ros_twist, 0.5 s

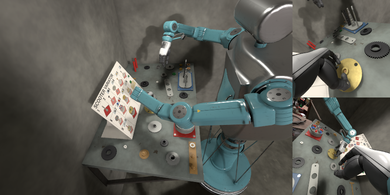R 459 -241 223, 0 0 -100, 42 91 0, 10, tips 15 29 125, 15 65 126, 6 43 74. L 535 -44 37, -14 0 -99, 0 100 0, 22, tips 17 -21 106, 17 -73 108, 7 -44 75. Base. Camera 373 621 757, 20 -70 -69, -98 -17 -12

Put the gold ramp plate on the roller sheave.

right_twist: {linear: {x: 0.000, y: 0.000, z: 0.000}, angular: {x: 0.00, y: 0.00, z: 0.00}}
right_gripper: {position: 0.010}
right_thumb: {thumb_x: 0.000, thumb_y: 0.000, thumb_z: 0.000}
right_index: {index_x: 0.000, index_y: 0.000, index_z: 0.000}
right_middle: {middle_x: 0.000, middle_y: 0.000, middle_z: 0.000}
left_twist: {linear: {x: 0.000, y: -0.001, z: -0.039}, angular: {x: 0.00, y: 0.00, z: 0.00}}
left_gripper: {position: 0.022}
left_thumb: {thumb_x: 0.000, thumb_y: 0.000, thumb_z: 0.000}
left_index: {index_x: 0.000, index_y: 0.000, index_z: 0.000}
left_middle: {middle_x: 0.000, middle_y: 0.000, middle_z: 0.000}
cmd_vel: {linear: {x: 0.000, y: 0.000}, angular: {z: 0.000}}
